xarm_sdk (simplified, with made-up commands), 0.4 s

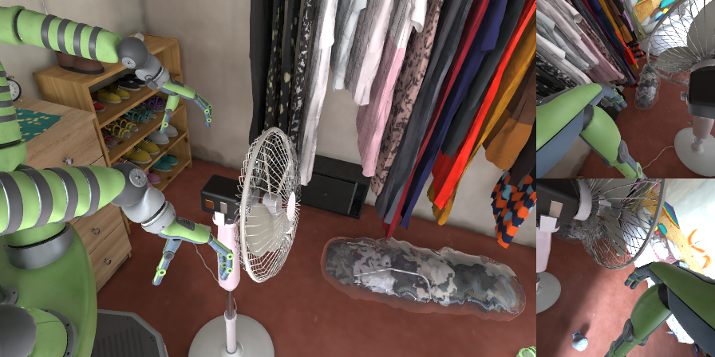R 414 -254 1036, -13 -25 -96, 98 -20 -8, 118, tips 15 -28 141, 23 110 144, 6 110 144. L 533 210 1128, 0 0 -100, -100 0 0, 118, tips 15 27 141, 23 -110 144, 6 -110 144. Camera 349 -697 1648, 37 69 -62, 90 -43 5
right.set_servo_cartesian([413.8, -254.3, 1036.1, -175.4, 15.7, 79.5])
right.set_gripper_position(850)
right.move_thumb(15.1, -27.8, 140.8)
right.move_index(23.1, 110.2, 143.8)
right.move_middle(6.1, 110.4, 143.7)
left.set_servo_cartesian([532.5, 210.0, 1128.2, -180.0, 0.0, -90.0])
left.set_gripper_position(850)
left.move_thumb(15.1, 27.5, 140.9)
left.move_index(23.2, -110.2, 143.8)
left.move_middle(6.1, -110.3, 143.7)

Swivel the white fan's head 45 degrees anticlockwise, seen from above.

right.set_servo_cartesian([420.8, -200.0, 958.8, -174.3, 20.9, 76.1])
left.set_servo_cartesian([533.2, 210.1, 1127.8, -180.0, 0.0, -90.0])
